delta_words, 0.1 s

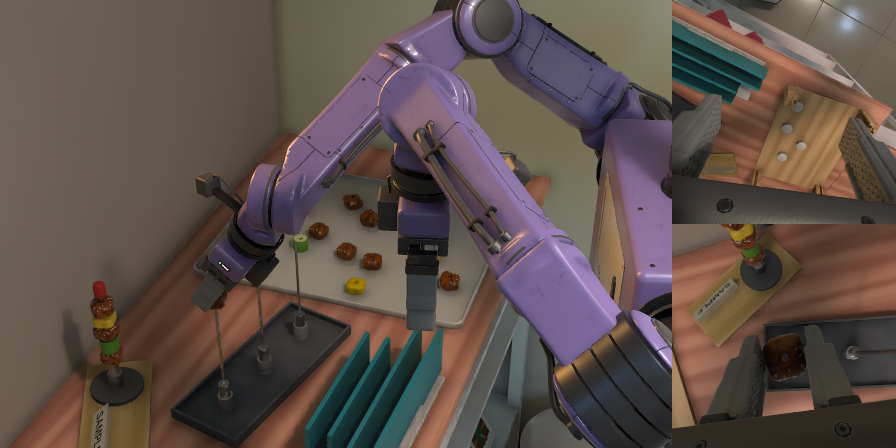R -186 874 1150, -48 84 26, 47 0 88, 34. L 73 687 903, 0 100 0, -11 0 -99, 94. Base. Camera 1089, -1 56 83, 100 3 0

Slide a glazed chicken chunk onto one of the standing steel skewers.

R down 16 away 1 tipaway 0 close 2 L right 0
